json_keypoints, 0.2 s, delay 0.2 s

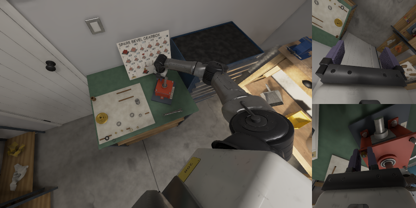R 537 -420 929, 0 0 -100, -94 -34 0, 20. L 487 395 1433, 0 0 -100, 0 100 0, 94. Base. Head -45 68. Camera 200 -40 1628, 26 -26 -93, -71 -71 0
{"right": {"points": [536.7, -419.7, 1048.9, 555.7, -413.1, 928.9, 518.0, -426.7, 928.9]}, "left": {"points": [486.5, 394.9, 1552.6, 486.5, 451.9, 1432.6, 486.6, 337.9, 1432.6]}, "base": [0.0, 0.0, 0.000], "head": [-0.784, 1.187]}

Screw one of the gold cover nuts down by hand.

{"right": {"points": [536.3, -420.0, 1049.3, 544.1, -401.5, 929.3, 529.0, -438.6, 929.3]}, "left": {"points": [486.2, 394.7, 1552.6, 486.2, 451.7, 1432.6, 486.3, 337.7, 1432.6]}, "base": [0.0, -0.1, 0.000]}
